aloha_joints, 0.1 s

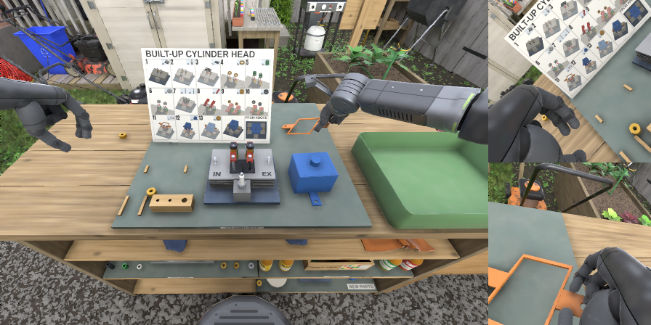R joints 104 38 -115 79 65 -55 90, 635 -259 71, 13 19 -97, 84 -54 0, 12, tips 18 28 107, 18 64 108, 7 45 63, -11 43 57, -22 42 51. L joints 123 83 -92 121 93 -79 25, 370 332 242, 0 0 -100, -97 26 0, 25, tips 15 -26 124, 24 -67 125, 7 -67 126, -10 -40 66, -22 -39 60. Torso joints 272. Base. Head 0 45. Camera 72 -1 494, 68 0 -73, 0 -100 0
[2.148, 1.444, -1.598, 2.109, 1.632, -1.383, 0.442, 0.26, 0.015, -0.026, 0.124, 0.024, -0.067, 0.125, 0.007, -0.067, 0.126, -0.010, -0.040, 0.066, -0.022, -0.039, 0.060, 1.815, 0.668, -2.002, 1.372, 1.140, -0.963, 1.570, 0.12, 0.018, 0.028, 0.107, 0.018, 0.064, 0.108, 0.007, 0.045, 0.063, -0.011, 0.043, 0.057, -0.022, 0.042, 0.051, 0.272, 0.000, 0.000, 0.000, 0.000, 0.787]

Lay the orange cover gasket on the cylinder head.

[2.147, 1.444, -1.600, 2.109, 1.630, -1.381, 0.442, 0.27, 0.015, -0.026, 0.124, 0.024, -0.067, 0.125, 0.006, -0.066, 0.125, -0.010, -0.040, 0.066, -0.021, -0.039, 0.059, 1.839, 0.701, -1.971, 1.395, 1.161, -0.929, 1.581, 0.00, 0.018, 0.038, 0.102, 0.020, 0.054, 0.103, 0.007, 0.045, 0.063, -0.010, 0.043, 0.057, -0.022, 0.042, 0.052, 0.273, 0.000, 0.000, 0.000, 0.001, 0.787]
